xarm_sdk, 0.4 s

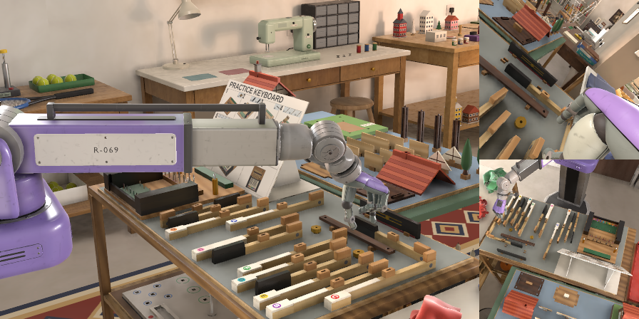R 741 -197 128, -1 -1 -100, 99 10 -1, 21, tips 15 21 122, 15 78 123, 6 36 87, -8 31 78, -18 32 70. Base. Camera -64 -1280 714, 41 86 -31, 90 -44 -4
arm.set_servo_cartesian([740.7, -196.6, 127.7, -179.6, 0.6, 95.9])
arm.set_gripper_position(196)
arm.move_thumb(14.9, 21.0, 121.8)
arm.move_index(15.3, 78.5, 123.2)
arm.move_middle(6.3, 36.5, 86.7)
arm.move_ring(-8.3, 31.4, 78.3)
arm.move_little(-18.1, 32.0, 70.1)
base.move(0.0, 0.0, 0.0)

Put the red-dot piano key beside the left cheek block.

arm.set_servo_cartesian([747.5, -277.7, 98.3, -179.6, 0.3, 95.9])
arm.set_gripper_position(132)
arm.move_thumb(15.0, 20.6, 121.6)
arm.move_index(15.3, 73.4, 123.2)
arm.move_middle(5.5, 36.6, 86.6)
arm.move_ring(-9.3, 31.4, 78.3)
arm.move_little(-18.1, 32.0, 71.1)
